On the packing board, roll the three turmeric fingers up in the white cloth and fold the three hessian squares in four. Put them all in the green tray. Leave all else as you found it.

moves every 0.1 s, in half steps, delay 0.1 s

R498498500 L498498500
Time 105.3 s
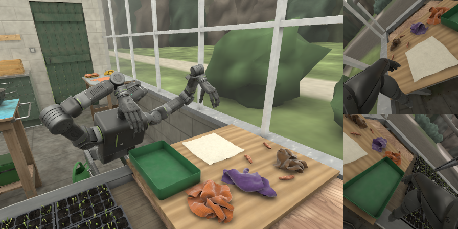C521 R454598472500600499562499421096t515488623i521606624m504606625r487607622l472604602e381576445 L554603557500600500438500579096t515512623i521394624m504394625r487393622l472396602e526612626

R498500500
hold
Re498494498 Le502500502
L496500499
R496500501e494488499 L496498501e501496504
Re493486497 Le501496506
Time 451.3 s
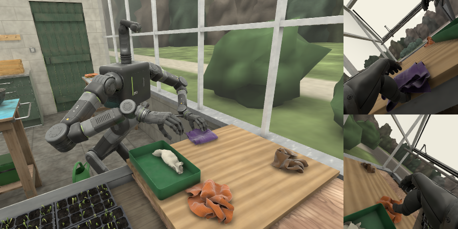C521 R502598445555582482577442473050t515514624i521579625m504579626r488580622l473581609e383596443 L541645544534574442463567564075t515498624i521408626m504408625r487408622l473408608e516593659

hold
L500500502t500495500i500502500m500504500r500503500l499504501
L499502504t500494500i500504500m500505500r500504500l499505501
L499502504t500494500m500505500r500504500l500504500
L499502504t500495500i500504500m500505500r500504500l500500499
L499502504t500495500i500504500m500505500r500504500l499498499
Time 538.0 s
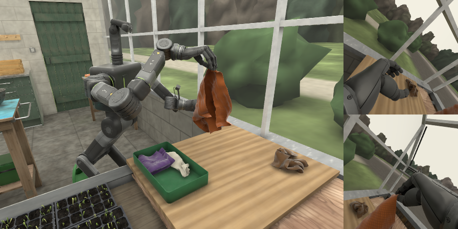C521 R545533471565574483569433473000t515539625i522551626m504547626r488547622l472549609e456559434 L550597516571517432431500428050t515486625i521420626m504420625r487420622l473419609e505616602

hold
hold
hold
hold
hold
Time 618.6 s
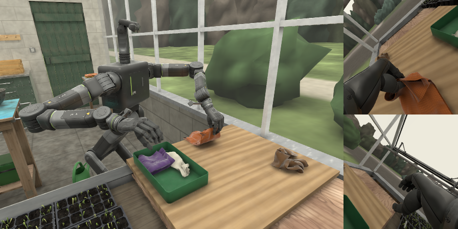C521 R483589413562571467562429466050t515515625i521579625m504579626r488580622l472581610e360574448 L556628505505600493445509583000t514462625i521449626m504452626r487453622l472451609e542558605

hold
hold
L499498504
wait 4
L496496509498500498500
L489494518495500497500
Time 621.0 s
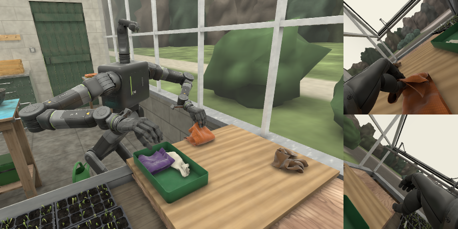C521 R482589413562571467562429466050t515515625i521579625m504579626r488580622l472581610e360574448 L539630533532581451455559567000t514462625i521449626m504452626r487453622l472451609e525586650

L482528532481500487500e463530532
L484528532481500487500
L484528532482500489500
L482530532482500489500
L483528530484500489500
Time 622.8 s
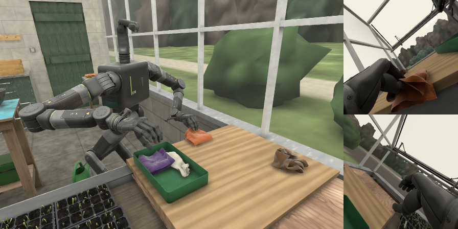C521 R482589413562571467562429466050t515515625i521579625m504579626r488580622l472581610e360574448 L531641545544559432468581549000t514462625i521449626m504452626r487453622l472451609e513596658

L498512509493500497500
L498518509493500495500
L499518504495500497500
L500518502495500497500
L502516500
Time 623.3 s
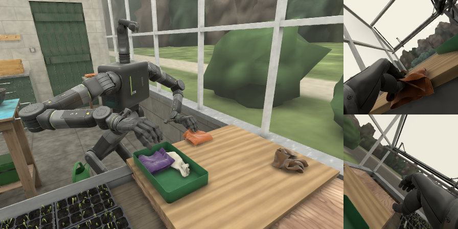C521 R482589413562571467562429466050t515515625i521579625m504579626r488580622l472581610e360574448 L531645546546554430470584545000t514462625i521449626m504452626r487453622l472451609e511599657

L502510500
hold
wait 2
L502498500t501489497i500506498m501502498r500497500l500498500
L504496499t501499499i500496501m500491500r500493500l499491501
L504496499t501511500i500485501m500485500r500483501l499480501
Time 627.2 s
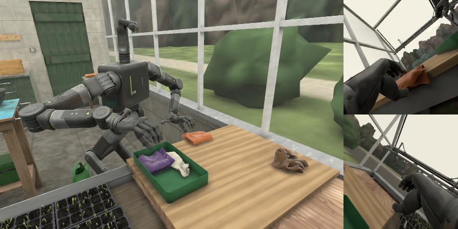C521 R482589413562571467562429466050t515515625i521579625m504579626r488580622l472581610e360574448 L525647555547552429471585544059t515490624i521416625m504416625r487416622l472413610e508596662

L504500497t500515500i500487500m500486500r500486500l501490497
L504502497i500492500r500490500l500491496
L504502497
L504500497
L504500497
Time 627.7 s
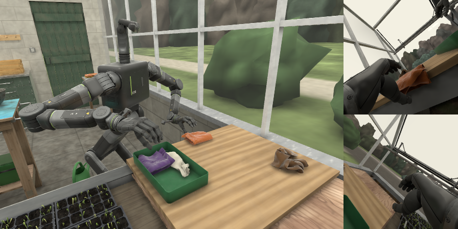C521 R482589413562571467562429466050t515515625i521579625m504579626r488580622l472581610e360574448 L526647555547552429471585544088t515505624i521402625m504402625r487401622l473404606e508597661

L506500497
L506500497
L504500497
L504500497
hold
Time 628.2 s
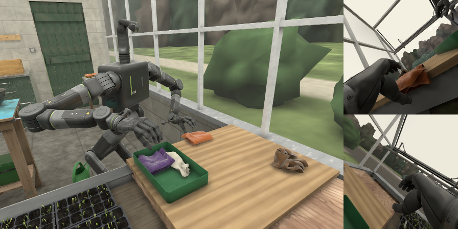C521 R482589413562571467562429466050t515515625i521579625m504579626r488580622l472581610e360574448 L527647554547552429471585544088t515505624i521402625m504402625r487401622l473404606e508597661

L504502497
L506502497
hold
hold
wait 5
L502502500e507498497
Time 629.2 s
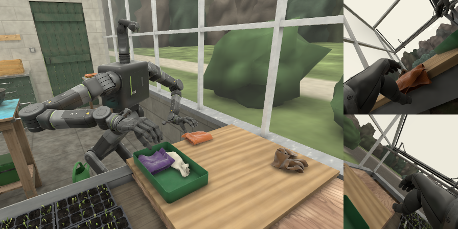C521 R482589413562571467562429466050t515515625i521579625m504579626r488580622l472581610e360574448 L527647553547552429471585544088t515505624i521402625m504402625r487401622l473404606e508598660

L504504497
L505506495
L505506495
L505506493500500502500
L507506493
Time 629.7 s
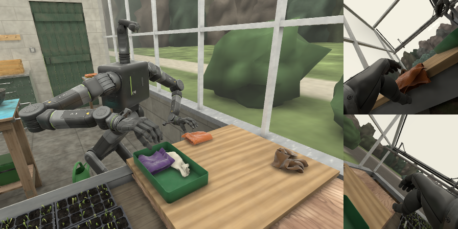C521 R482589413562571467562429466050t515515625i521579625m504579626r488580622l472581610e360574448 L528649552547552429471585544088t515505624i521402625m504402625r487401622l473404606e510598659

L507508493
L507508493
L505508493
L505506493
L507508493
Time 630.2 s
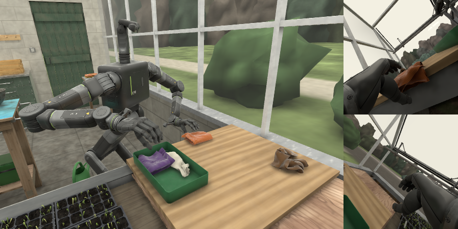C521 R482589413562571467562429466050t515515625i521579625m504579626r488580622l472581610e360574448 L529651550546553429471585544088t515505624i521402625m504402625r487401622l473404606e510600657

L507508493502500500500
L507506493
L507504493
L506502491
L506502491
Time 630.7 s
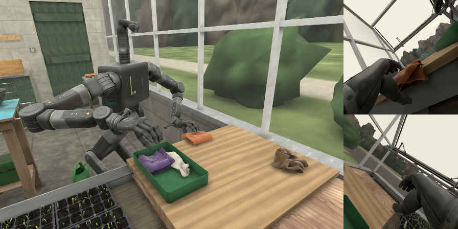C521 R482589413562571467562429466050t515515625i521579625m504579626r488580622l472581610e360574448 L530653548547553429471585545088t515505624i521402625m504402625r487401622l473404606e511602655

L508502490
L509500492
L509500492
L506500491
L506500491
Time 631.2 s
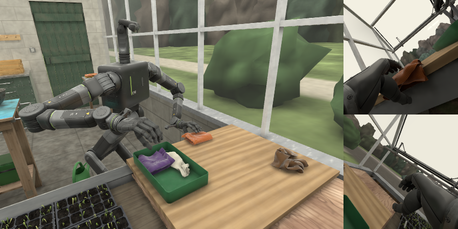C521 R482589413562571467562429466050t515515625i521579625m504579626r488580622l472581610e360574448 L532653545547553429471585545088t515505624i521402625m504402625r487401622l473404606e511603653

L508500490
L508500490
L507500493
L505500495
hold
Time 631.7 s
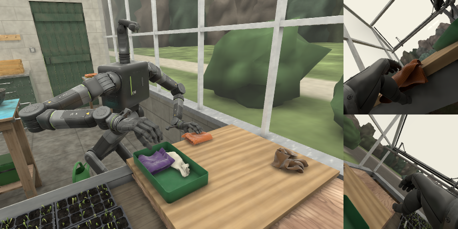C521 R482589413562571467562429466050t515515625i521579625m504579626r488580622l472581610e360574448 L533653543547553429471585545088t515505624i521402625m504402625r487401622l473404606e512604651

hold
hold
L502498500
L502494500
L502492502
L502490502
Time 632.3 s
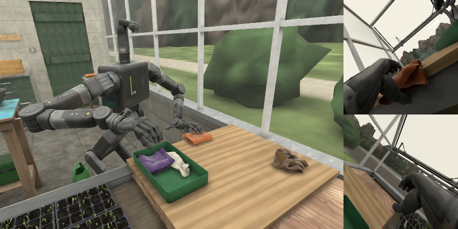C521 R482589413562571467562429466050t515515625i521579625m504579626r488580622l472581610e360574448 L534652542547553429471585544088t515505624i521402625m504402625r487401622l473404606e512603651

L502488502
L502488502
L502488500
L502488500498500502500
L502488500
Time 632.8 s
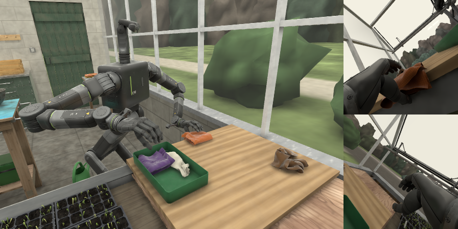C521 R482589413562571467562429466050t515515625i521579625m504579626r488580622l472581610e360574448 L534649543546553429471585544088t515505624i521402625m504402625r487401622l473404606e512602653

L500488502
L500488502
L502488502
L502488502
L500490502
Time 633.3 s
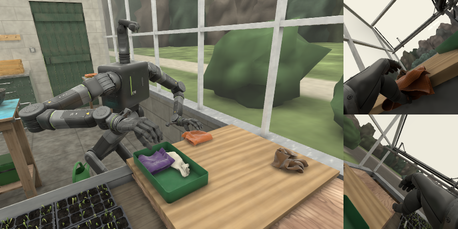C521 R482589413562571467562429466050t515515625i521579625m504579626r488580622l472581610e360574448 L534646543546553429470585544088t515505624i521402625m504402625r487401622l473404606e512601654

L500490502
L502488500
L502488500
L500490502
hold
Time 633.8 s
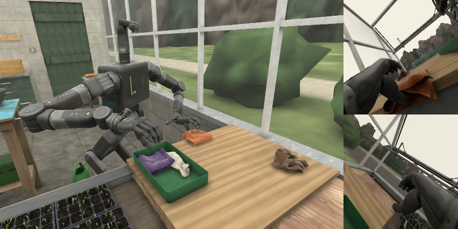C521 R482589413562571467562429466050t515515625i521579625m504579626r488580622l472581610e360574448 L533643543546553429470585544088t515505624i521402625m504402625r487401622l473404606e512599655

L502498502
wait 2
L500502502t500497500i500502500m500502500l499502501
Lt500494500i500505500m500505500r500504500l500505502
L500504502t500494500i500505500l500505502
L499504504t500494500i500505500m500505500r500504500l500505501
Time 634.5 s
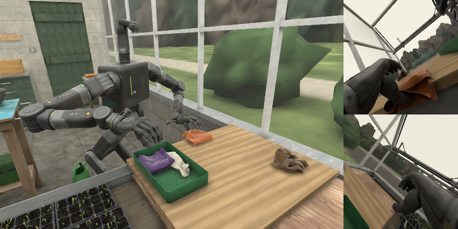C521 R482589413562571467562429466050t515515625i521579625m504579626r488580622l472581610e360574448 L533643543546553429470585544078t515500624i521407625m504406625r487404622l473409609e512599655

L499504504t500494500i500505500m500505500r500504500l500505501
L501504504t500494500i500505500m500505500r500504500l499503500
L500504502t500494500i500505500m500505500r500504500l499500499
L498504502t500495500i500505500m500505500r500504500l499497498
L499504504t500495500i500505500m500505500r500504500l499497498
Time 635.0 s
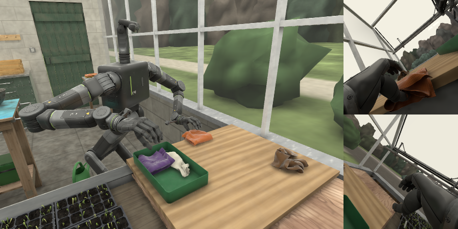C521 R482589413562571467562429466050t515515625i521579625m504579626r488580622l472581610e360574448 L533644544546553429470585544062t515491624i521415625m504414625r487410622l473418611e512600656

L501504504t500495500i500505500m500505500r500504500l499496498
L501504504t500495500i500505500m500505500r500504500l499492498
L501504504t500496500i500505500m500505500r500504500
L501504504t500496500i500505500m500505500r500505500
L500502502t500496500i500505500m500505500r500505500
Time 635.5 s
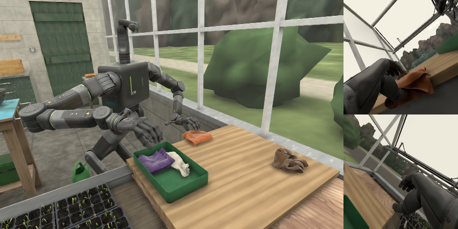C521 R482589413562571467562429466050t515515625i521579625m504579626r488580622l472581610e360574448 L532646545546553429470585544047t515484624i521422625m504422625r487417622l472410609e511600656

L500502502i500505500m500505500r500505500
L498504502t500497500i500505500m500505500r500505500
L499504504t500497500i500505500m500505500r500505500
L501504504t500497500i500505500m500505500r500506500
L501504504t500497500i500505500m500505500r500506500
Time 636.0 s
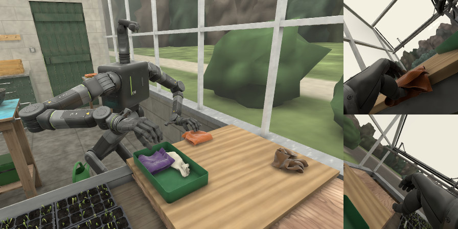C521 R482589413562571467562429466050t515515625i521579625m504579626r488580622l472581610e360574448 L532647546546553429470585544034t515480624i521430625m504430625r487425622l472410609e511600656

L500504502t500497500i500505500m500505500r500506500
L500504502t500497500i500505500m500505500r500506500
L499504504t500497500i500505500m500505500r500506500
L499504504t500497500i500505500m500505500r500506500
L501504504t500497500i500505500m500505500r500506500
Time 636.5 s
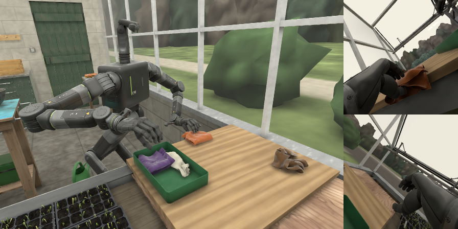C521 R482589413562571467562429466050t515515625i521579625m504579626r488580622l472581610e360574448 L531648546546553429470585544022t515475624i521438626m504438625r487435622l472410609e511600656

L501504504t500496500i500505500m500505500r500506500
L498504502i500506500m500505500r500506500
L498504502t500496500i500506500m500505500r500506499
L501504504t499496500i500506500m500505500r500506499e506496497
L501502504t499496500i500506499m500505500r500506500
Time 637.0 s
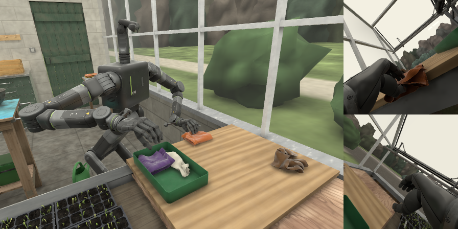C521 R482589413562571467562429466050t515515625i521579625m504579626r488580622l472581610e360574448 L531649547546553429470585544009t515470624i521447626m504446626r488444621l472410609e511600656

L500502502t500496500i500507499m500506500
L498504502t500496500m500506500r500505500
L501504504t500496500r500506500
Lt500495500
Lt500493499
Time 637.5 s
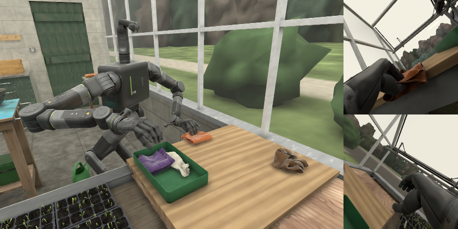C521 R482589413562571467562429466050t515515625i521579625m504579626r488580622l472581610e360574448 L530650548546553429470585544000t515467625i521452625m504452626r488452622l472410609e511600656

Lt500496499m500502499
Lt501492497i499505498m500503498
Lt501487496i499507497m501504498
Lt501485496i499507497m501504498
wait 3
L500490500502500500500
L500478500502500502500
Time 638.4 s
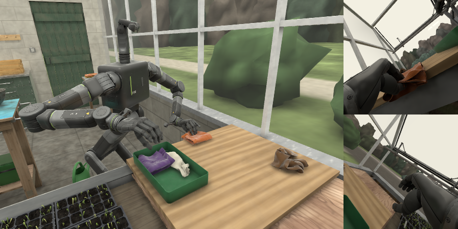C521 R482589413562571467562429466050t515515625i521579625m504579626r488580622l472581610e360574448 L530650548546553429470585544000t515467625i521453625m504453626r488453622l472410609e511600656

L502466498504500501500
L504456497505500503500
L505452495505502503500
L507454493505502503500
L510456488505502503500t501485495
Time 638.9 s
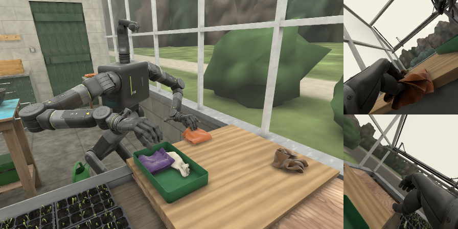C521 R482589413562571467562429466050t515515625i521579625m504579626r488580622l472581610e360574448 L531640547545557431469582548000t515467625i521453625m504453626r488453622l472410609e512594660

L513456483505504503500
L515460481505506503500
L516460479504506501500
L516460479504506501500
L516460479505506503500
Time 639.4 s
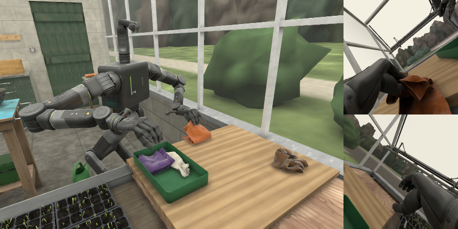C521 R482589413562571467562429466050t515515625i521579625m504579626r488580622l472581610e360574448 L534629542540561432469579553000t515467625i521453625m504453626r488453622l472410609e515589660

L516460479505506503500e521476492
L514460479505506503500
L514460479505506503500
L517462480505506503500
L511470486
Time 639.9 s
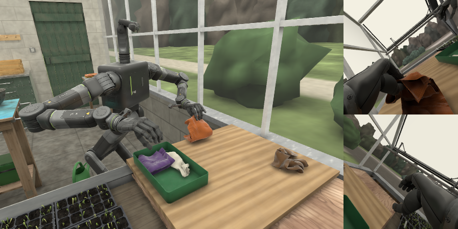C521 R482589413562571467562429466050t515515625i521579625m504579626r488580622l472581610e360574448 L537618536535566433470575558000t515467625i521453625m504453626r488453622l472410609e520583658

L506478491502502502500
L503490495
hold
hold
hold
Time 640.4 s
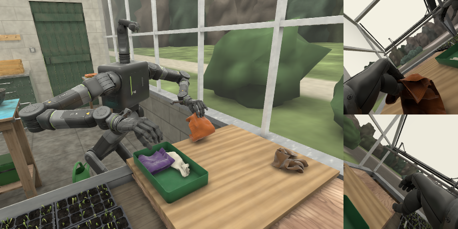C521 R482589413562571467562429466050t515515625i521579625m504579626r488580622l472581610e360574448 L538614534533567434470574560000t515467625i521453625m504453626r488453622l472410609e522581657

hold
hold
L500506502498500498500
L501516504496498499500
L499526506495494497500
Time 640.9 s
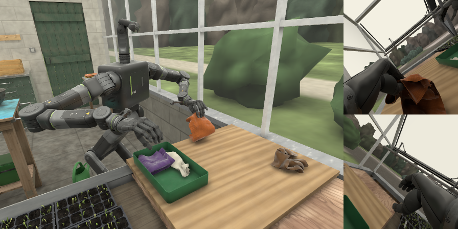C521 R482589413562571467562429466050t515515625i521579625m504579626r488580622l472581610e360574448 L538615534534566433471575559000t515467625i521453625m504453626r488453622l472410609e521583657

L497532507493492497500
L497536507491492498500e489528496
L500536508493494495500
L498534511493494495500
L494534511493494497500
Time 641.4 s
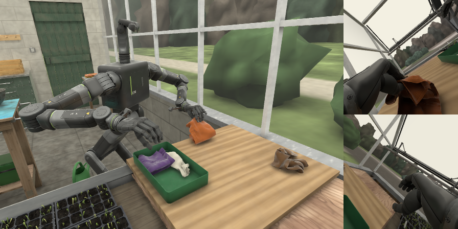C521 R482589413562571467562429466050t515515625i521579625m504579626r488580622l472581610e360574448 L538624536540561431470580553000t515467625i521453625m504453626r488453622l472410609e517591656

L492534512493494497500
L494534513493496497500
L492532514495498497500
L493532516495496497500
L493532516495496497500
